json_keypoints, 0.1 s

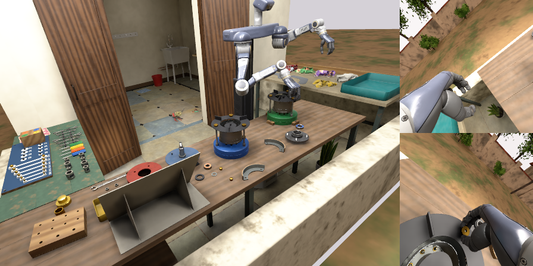R 452 -86 205, 0 0 -100, 100 1 0, 15, tips 10 31 124, 25 58 125, 6 63 125, -10 42 56, -22 42 51. L 369 410 422, 0 0 -100, -100 9 0, 38, tips 15 -20 124, 24 -73 126, 6 -73 126, -10 -40 66, -21 -39 60. Base. Camera 1337 -1450 782, -75 47 -47, 57 81 -9
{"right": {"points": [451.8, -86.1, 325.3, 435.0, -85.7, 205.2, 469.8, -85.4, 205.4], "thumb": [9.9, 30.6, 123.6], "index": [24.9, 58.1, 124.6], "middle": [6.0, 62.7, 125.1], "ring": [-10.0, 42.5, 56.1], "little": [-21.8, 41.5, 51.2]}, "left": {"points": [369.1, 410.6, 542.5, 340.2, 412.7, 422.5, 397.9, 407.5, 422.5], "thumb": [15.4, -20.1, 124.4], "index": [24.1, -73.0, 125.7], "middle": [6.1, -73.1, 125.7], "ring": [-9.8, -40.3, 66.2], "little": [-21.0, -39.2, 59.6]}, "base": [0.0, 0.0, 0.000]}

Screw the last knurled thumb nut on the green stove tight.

{"right": {"points": [453.6, -87.7, 323.8, 435.3, -87.4, 203.7, 472.9, -87.6, 203.9], "thumb": [9.9, 28.6, 123.6], "index": [24.9, 60.1, 124.6], "middle": [6.0, 64.7, 125.1], "ring": [-10.2, 42.7, 55.8], "little": [-21.4, 41.5, 51.2]}, "left": {"points": [369.6, 410.3, 542.3, 340.5, 412.5, 422.3, 398.7, 407.2, 422.3], "thumb": [15.2, -20.0, 124.3], "index": [24.2, -72.9, 125.8], "middle": [6.1, -73.0, 125.7], "ring": [-9.9, -39.9, 65.9], "little": [-21.6, -39.2, 59.8]}, "base": [0.0, 0.1, 0.000]}
